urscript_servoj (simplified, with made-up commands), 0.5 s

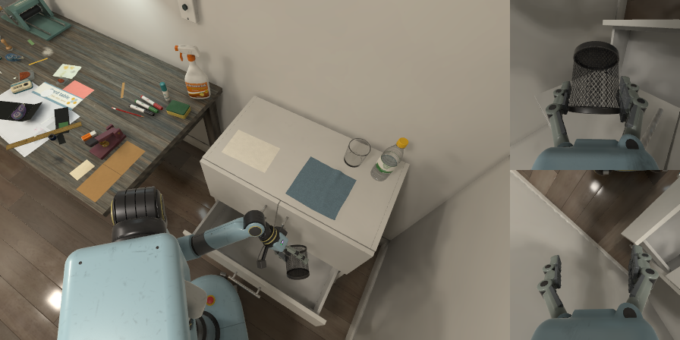R joints 29 0 83 0 -114 0, 492 -241 661, -13 0 -99, 0 100 0, 104. L joints -4 -1 121 28 -75 47, 449 130 718, 56 -47 -69, -48 49 -72, 77. Torso joints 331. Camera 251 -71 1746, 12 50 -86, 97 -23 0
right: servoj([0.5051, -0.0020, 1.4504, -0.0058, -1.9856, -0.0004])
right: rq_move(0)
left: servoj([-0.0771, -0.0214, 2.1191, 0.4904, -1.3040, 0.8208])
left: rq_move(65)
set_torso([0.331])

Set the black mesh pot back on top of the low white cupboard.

right: servoj([0.5045, -0.0021, 1.4516, -0.0059, -1.9858, -0.0005])
left: servoj([0.0545, 0.0121, 2.3045, 0.3894, -1.6166, 0.6198])
left: rq_move(94)
